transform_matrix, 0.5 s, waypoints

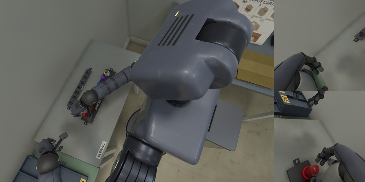R 455 151 943, 0 0 -100, 77 64 0, 37, tips 15 21 124, 24 73 125, 7 73 125, -10 40 66, -22 39 59. L 458 354 1009, 0 0 -100, -100 0 0, 36, tips 15 -21 124, 24 -72 125, 7 -73 126, -10 -41 65, -21 -39 60. Base. Camera 96 153 1777, 14 -31 -94, -90 -44 0
right matrix: -0.640 0.769 0.001 0.455 0.769 0.640 -0.005 0.151 -0.004 -0.002 -1.000 0.943; gripper: 0.037; thumb: 0.015 0.021 0.124; index: 0.024 0.073 0.125; middle: 0.007 0.073 0.125; ring: -0.010 0.040 0.066; little: -0.022 0.039 0.059
left matrix: 0.001 -1.000 -0.002 0.458 -1.000 -0.001 -0.001 0.354 0.001 0.002 -1.000 1.009; gripper: 0.036; thumb: 0.015 -0.021 0.124; index: 0.024 -0.072 0.125; middle: 0.007 -0.073 0.126; ring: -0.010 -0.041 0.065; little: -0.021 -0.039 0.060
base: 0.000 0.000 0.000

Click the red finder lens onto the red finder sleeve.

right matrix: -0.640 0.768 0.000 0.454 0.768 0.640 0.004 0.153 0.003 0.002 -1.000 0.955; gripper: 0.034; thumb: 0.015 0.025 0.124; index: 0.024 0.068 0.125; middle: 0.007 0.069 0.125; little: -0.021 0.039 0.059
left matrix: 0.001 -1.000 -0.002 0.458 -1.000 -0.001 -0.001 0.353 0.001 0.002 -1.000 1.009
